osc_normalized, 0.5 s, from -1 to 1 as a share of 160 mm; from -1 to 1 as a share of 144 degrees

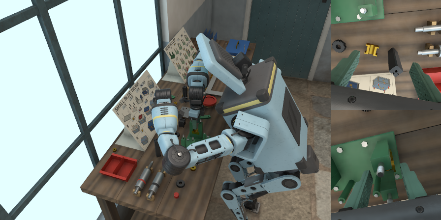R 340 94 113, 0 -1 -100, 3 -100 1, 46. L 437 264 184, -1 1 -100, 29 96 0, 82. Base. Camera 3 1127 1083, 35 -70 -62, -92 -39 -7

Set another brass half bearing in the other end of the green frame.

[0.030, -0.360, 0.489, 0.000, 0.000, 0.000, 0.17, 0.177, -0.238, -0.321, 0.001, 0.002, -0.385, 0.06, 0.000, 0.000, 0.000]
